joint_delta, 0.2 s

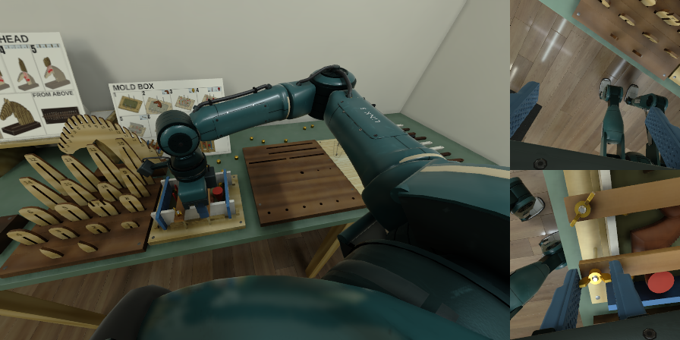R joints 97 28 -96 113 95 -85 11, 378 -63 84, 0 0 -100, 96 -29 0, 30. L joints -25 135 36 91 130 -92 25, 438 325 298, 0 0 -100, 0 -100 0, 110. Torso joints 377. Base. Head -31 43. Camera 100 -43 441, 62 -38 -68, -52 -85 0

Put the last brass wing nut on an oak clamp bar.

R511499486500506513764470 L500501500498501499499500 T499 B500500500 E501500
